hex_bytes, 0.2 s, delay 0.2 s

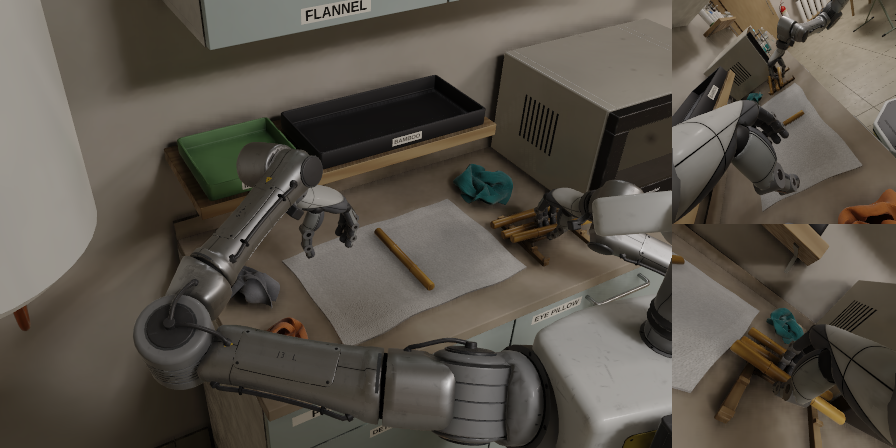R 471 957 1233, -10 97 22, -38 -24 89, 15, tips 16 37 133, 25 68 135, 6 68 135, -12 68 131. L -20 813 1003, 0 100 0, -85 0 -53, 60, tips 12 -13 134, 25 -89 135, 6 -89 135, -11 -89 131. Base. Camera 996, 0 61 80, 100 1 0

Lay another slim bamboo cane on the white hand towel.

81A821778800800800FF08008008008008008008008008008008008008008008008008008006C4800800800800800800800800800800800800800800800
